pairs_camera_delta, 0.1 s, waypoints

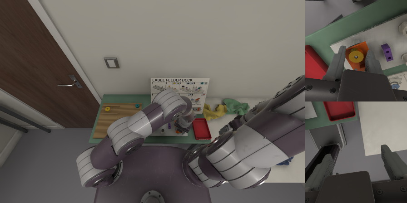R 405 164 588, 1 57 82, 100 0 0, 94. L 188 198 786, 0 57 82, -82 -47 33, 40. Base. Head 0 55. Camera 1687, 0 -57 -82

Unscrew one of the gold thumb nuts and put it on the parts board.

R: position x=+0 y=+0 z=+0 rotation rx=-0.2 ry=-0.1 rz=+0.1 | L: position x=+0 y=+2 z=+3 rotation rx=+0.1 ry=+0.0 rz=-0.3 | head pan=+0.9 tilt=-0.5
